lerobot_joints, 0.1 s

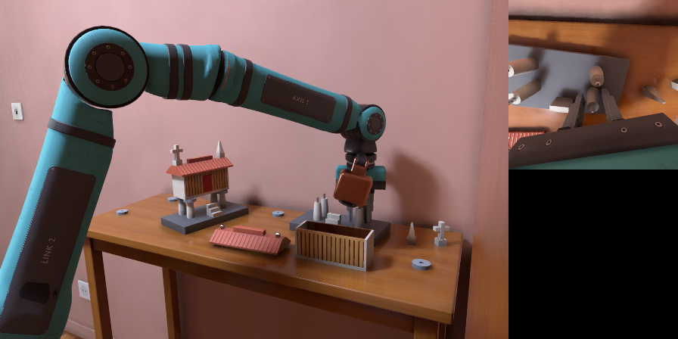R joints -22 17 91 0 73 132, 760 283 48, 0 0 -100, 94 -34 0, 32. Camera 448 -567 349, 7 98 -20, 100 -8 -4
{"j1.pos": -22.1, "j2.pos": 16.7, "j3.pos": 90.6, "j4.pos": -0.1, "j5.pos": 72.5, "j6.pos": 131.9, "grip.pos": 29}

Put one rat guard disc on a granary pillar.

{"j1.pos": -22.1, "j2.pos": 16.0, "j3.pos": 87.2, "j4.pos": -0.1, "j5.pos": 76.7, "j6.pos": 131.9, "grip.pos": 29}
